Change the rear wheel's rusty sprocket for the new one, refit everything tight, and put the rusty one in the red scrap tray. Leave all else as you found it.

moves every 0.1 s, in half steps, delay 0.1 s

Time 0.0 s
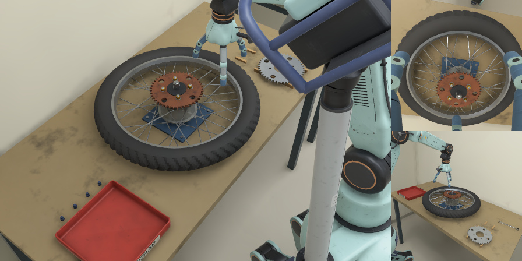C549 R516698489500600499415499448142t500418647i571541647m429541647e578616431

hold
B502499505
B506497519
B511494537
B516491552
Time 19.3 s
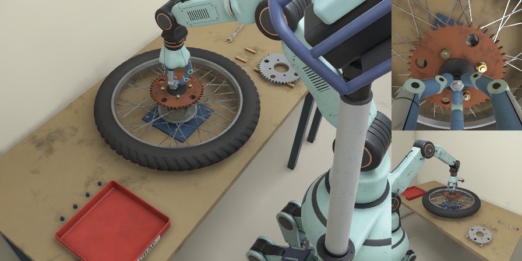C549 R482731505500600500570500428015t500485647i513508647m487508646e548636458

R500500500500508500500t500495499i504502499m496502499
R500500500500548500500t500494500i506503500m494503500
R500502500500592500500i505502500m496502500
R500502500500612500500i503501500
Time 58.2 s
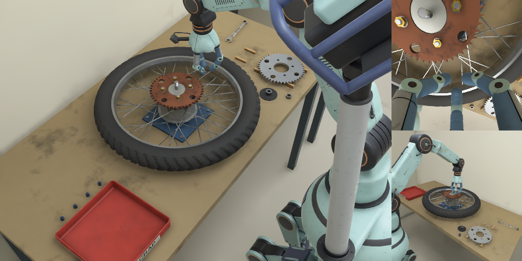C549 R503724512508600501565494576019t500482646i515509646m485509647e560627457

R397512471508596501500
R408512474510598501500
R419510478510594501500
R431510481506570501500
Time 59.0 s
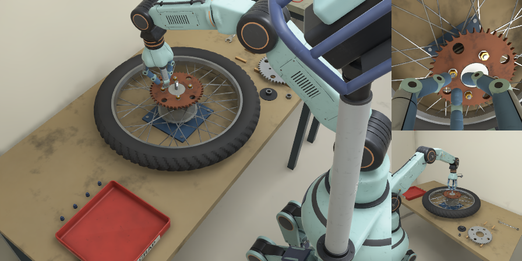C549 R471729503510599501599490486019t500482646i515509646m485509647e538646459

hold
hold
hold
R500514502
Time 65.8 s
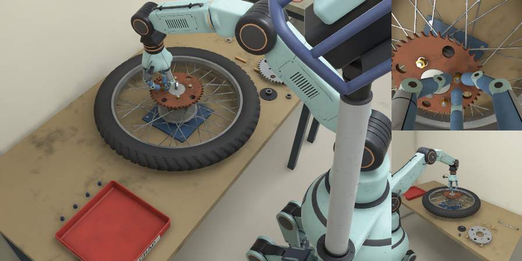C549 R471733503509600501435505576018t500483646i515508646m485509646e537647460

R500500500512616502500
R500500500510614503500
R500500500510612503500
R500500500510614503500
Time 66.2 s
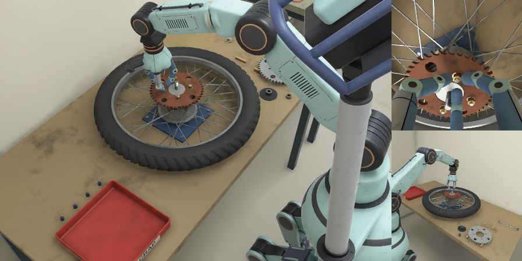C549 R471733503510600501516497599018t500483646i515508646m485509646e537647460

R500500500510614503500
R500500500512614502500
R500500500512612502500
R500500500510614503500
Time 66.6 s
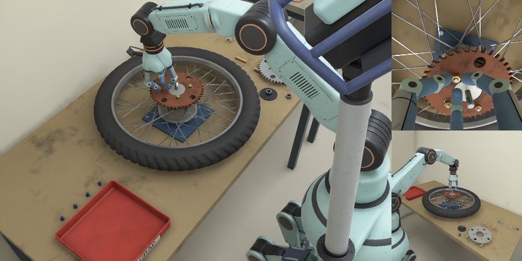C549 R471733503510600502585491552018t500483646i515508646m485509646e537647460

R500500500510616503500
R500502500510608503500
R500508500506566501500
R500516500
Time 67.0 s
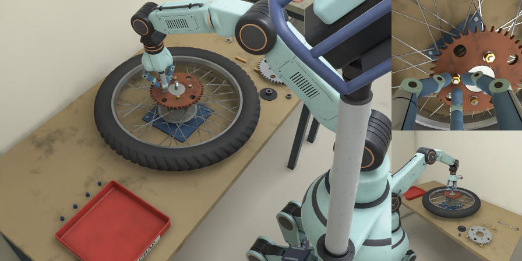C549 R471733503509600501596491474018t500483646i515508646m485509646e537647460

R500516500
R500510500
hold
Rt500499501
hold
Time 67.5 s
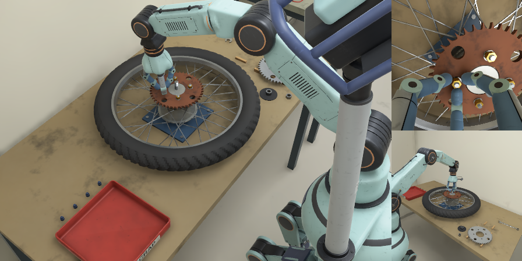C549 R471735503509600501595492470018t500484646i515508646m485509646e537648460

hold
Rt500503501i496498500m504498500
hold
Rt500504500m504497500
Rt500505500i496498500m504497500
Rt500501500i499500500m501499500
Rt500503498i495498497m505497497
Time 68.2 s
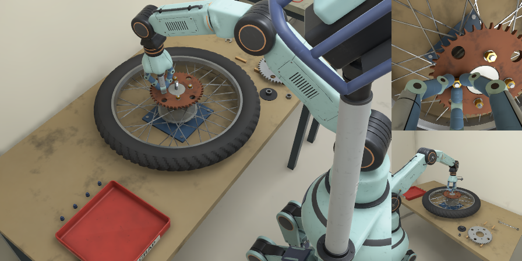C549 R471735503509600501595492470010t500488647i512506647m488507647e537648460

Rt500506496i491495494m509495494
Rm510494494
R502504500498474498500m509495495
R502502500494428497500
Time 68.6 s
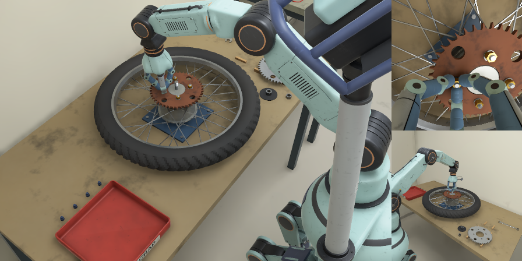C549 R471735503509600501596491473009t500488646i510506646m489506646e537648460

R500502500490396497500
R500502500490386497500
R502502500490384497500
R502502500490386497500
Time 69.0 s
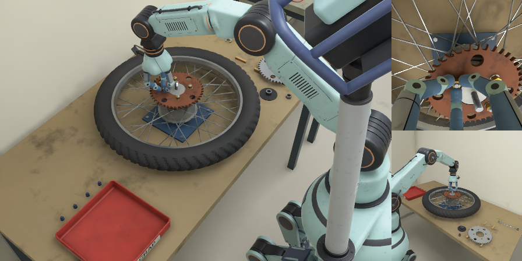C549 R471736503509600502588491547008t500488645i510506645m489506646e537648460

R502502500488386498500
R502502500487384496500
R500502500489386495500
R500502500490386497500i493495497m510496495
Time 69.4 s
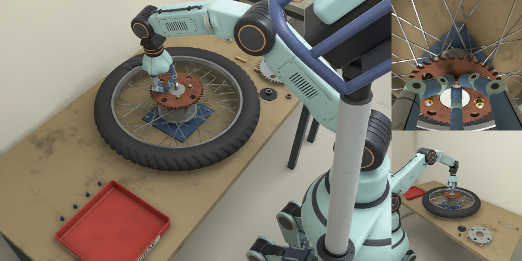C549 R471736503510600501520497598008t500488646i510506645m489506646e537648460

R502502500488386498500
R502500500488386498500
R500502500490386497500
R500502500490386497500
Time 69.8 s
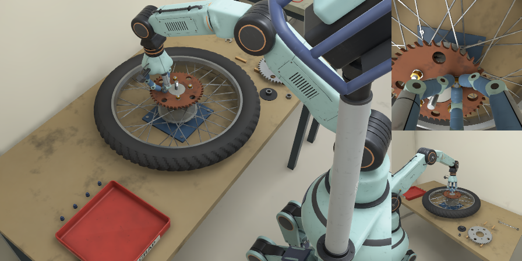C549 R471735503509600501439505579009t500488646i511506646m489506646e537648460

R500502500490384497500
R500502502489386495500
R500502502489384495500
R500502500488386498500
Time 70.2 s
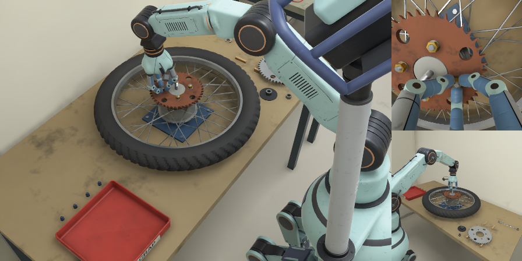C549 R471736503510600502401510504008t500487646i511506646m490506646e537648460

R502502500488386498500
R500502500490386497500
R500502500490384497500
R500502500490386497500t500507497i493494495m508496495
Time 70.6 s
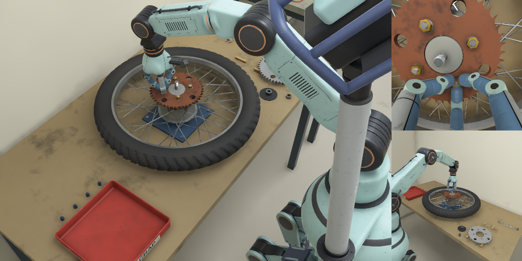C549 R471735503509600501434507425009t500487646i511506646m490506646e537648460

R500502502490386497500
R500502502490384497500m508496496
R500500500492412497500i492495496
R500500500496458499500
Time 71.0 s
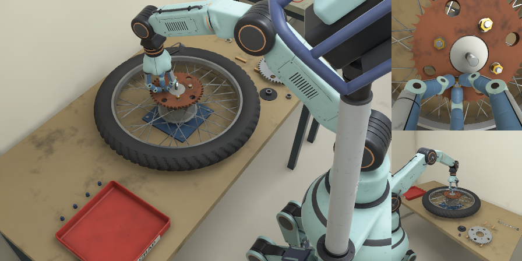C549 R471735503509600501512500401009t500488646i511505646m490506645e537648460

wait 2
R500500500500500500500t500505498i494496497m506497497
R500498500t500502499i498499499m502499499
R500490500t500499500i501501500m499501500
R500482500502508500500t500497500i503502500m497502500
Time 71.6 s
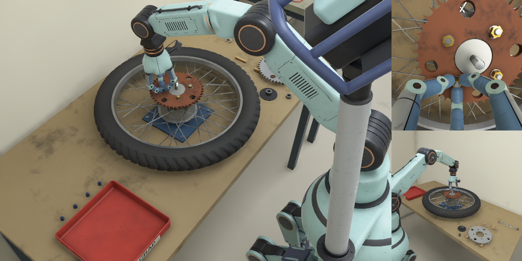C549 R471735503509600501522499402009t500488646i511506646m489507646e537648460

R500484500506548501500
R500494500508592503500t500497500
R500500500510610503500t500498500m498501500
R500500500510614503500i501501500
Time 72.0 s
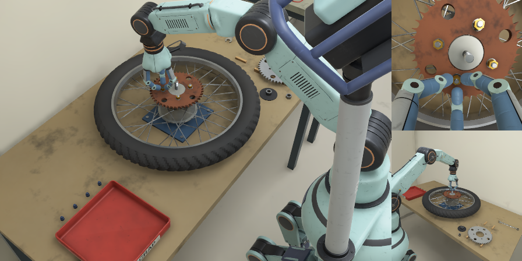C549 R471733503509600502486503401015t500485646i514507646m487508646e537647460

R500500500510614503500t500499501m499500501
R500500502510614503500m499500501
R500500500510614503500
R500500500510614503500
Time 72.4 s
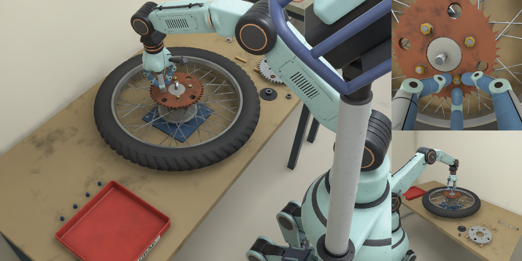C549 R471733503509600502416509447018t500483647i515508646m485509646e537647460

R500500500510616503500
R500500500510616503500
R500500500510614503500
R500500500510612503500
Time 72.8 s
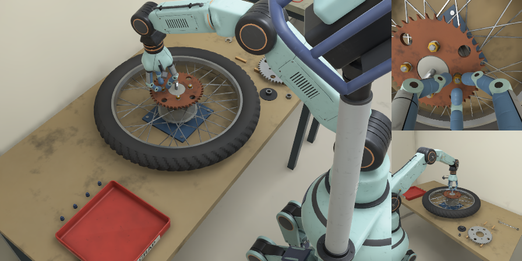C549 R471733503509600501405508531018t500483647i515508646m485509647e537647460

R500500500512614502500
R500500500512614502500
R500500500510614503500
R500500500510616503500
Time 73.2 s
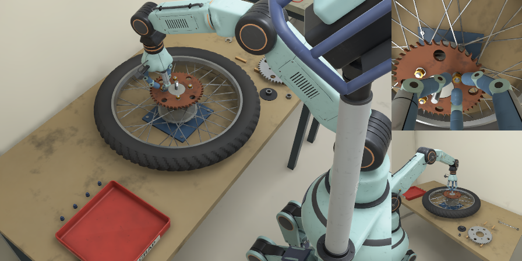C549 R471733503510600502462502592018t500483647i515508646m485509647e537647459

R500500500510614503500
R500500500510614503500
R500500500510614503500
R500500500512614502500
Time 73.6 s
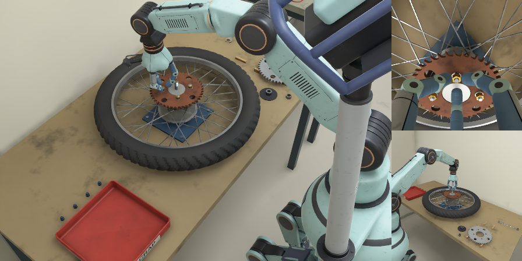C549 R471733503510600501546494588018t500483647i515508646m485509647e537647460

R500500500512614502500
R500500500510614503500
R500500500510614503500
R500502500510606503500
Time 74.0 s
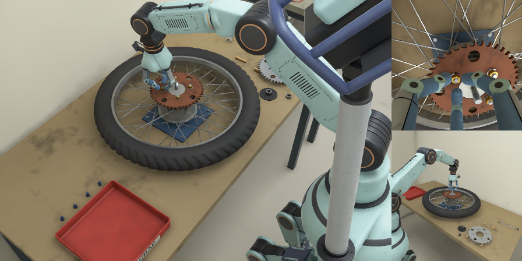C549 R471733503510600501597490521018t500483647i515508646m485509647e537647460

R500508500508568501500
R500516500502524500500
R500516500
R500510500
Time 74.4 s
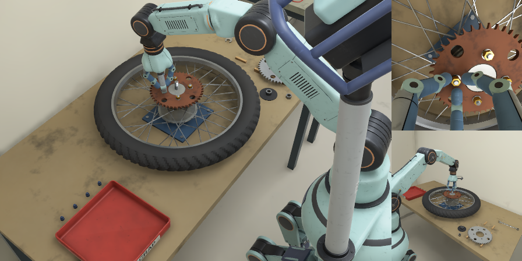C549 R471734503510600501595491470018t500483647i515508646m485509647e537648460

Rt500499500
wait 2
Rt500504500i497498500m504497500
hold
Rt500504501i496498501m505497500
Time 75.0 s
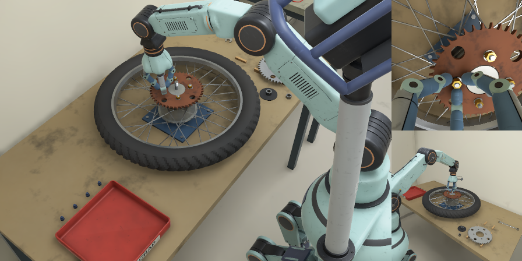C549 R471735503509600501595492470017t500484646i515508646m485508647e537648460

Rt500504501i496498501m505497500
Rt500499500i496498500m501500499
Rt500502499i497498498m504498498
Rt500506497i493496495m508495495
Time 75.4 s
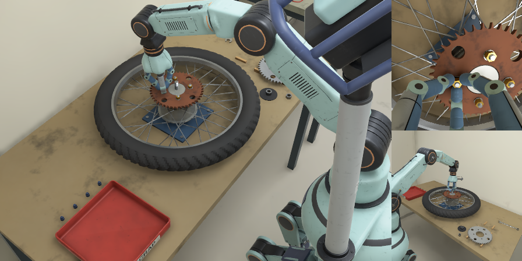C549 R471735503509600501595492470010t500487647i512506648m488507648e537648460

Rt500509496i490495494m512493494
R502502500498474498500t500508496
R502502500494428497500m511494494
R500502500490396497500
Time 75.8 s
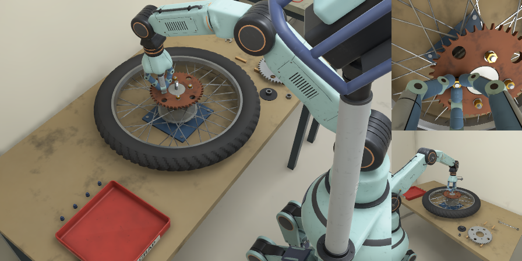C549 R471735503509600501597491477008t500488646i510506646m489506647e537648460

R500502500488384498500
R502502500490384497500
R502502500490386497500
R502502500488386498500i492494495
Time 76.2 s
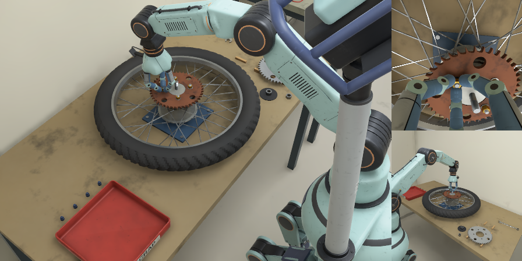C549 R471735503509600502582491556008t500488646i510507646m489506647e537648460

R502502502488386498500
R502502502490384497500
R500500500490386497500
R500500500490386497500
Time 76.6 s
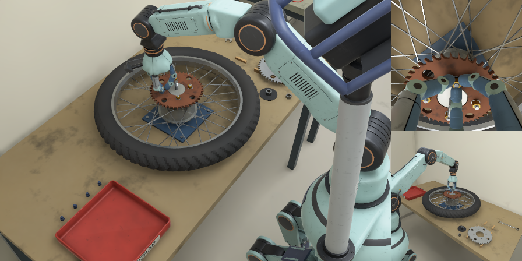C549 R471735503509600502509498600008t500488646i510506646m489505647e537648460

R500502500490386497500
R500500500489386495500
R500500502489386495500
R500502502488384498500
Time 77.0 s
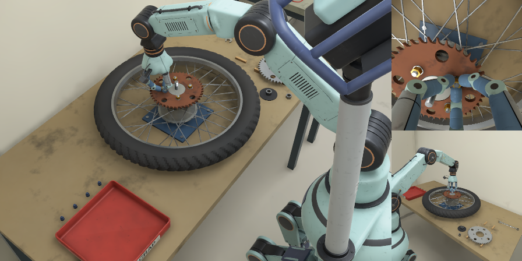C549 R471735503510600502431505572008t500488646i510506646m489506647e537648460

R502500500488384498500
R500500500490386497500
R500502500490386497500
R500500500490384497500
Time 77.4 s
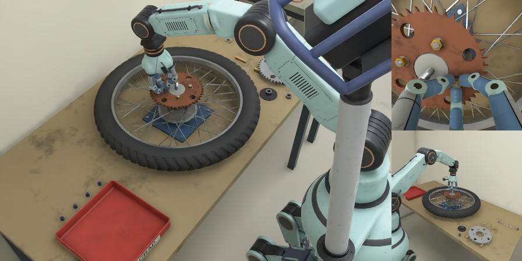C549 R471735503509600502401509493008t500488646i511506646m489505647e537648460

R500500500489386495500i493494496
R500502500489386495500
R500502500488386498500
R502500500488384498500
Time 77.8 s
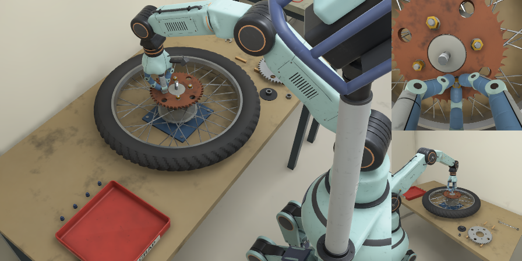C549 R471735503510600502441507419008t500488646i511505646m489505646e537648460

R502500500490384497500
R500502500492410497500
R500500500496458499500
hold
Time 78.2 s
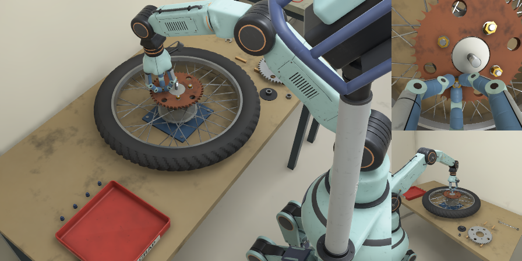C549 R471735503510600501518500402008t500488646i511505646m489505646e537648460

hold
Rt500506497i494496496m507496496
R502498500t500502499i498499499m502499499
R502488500t500499500i501501500m499501500
R500480500500508500500t500497500i503502500m498502500
